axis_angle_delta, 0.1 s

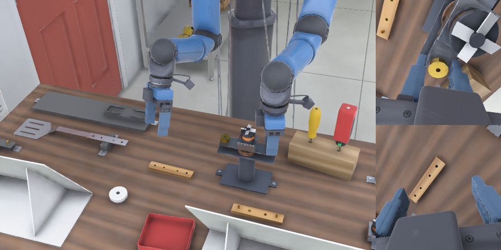R 381 -418 132, 31 -21 -93, -92 -30 -24, 94. L 555 -119 152, 0 0 -100, -98 20 0, 35. Base. Camera 1454 -437 1009, -77 8 -64, 15 99 -5

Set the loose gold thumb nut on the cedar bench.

right position: 0.0 0.0 0.0
left position: 0.0 0.0 0.1; rotation: 0.00 0.00 -1.00 27.1
base: 0.0 0.0 0.0
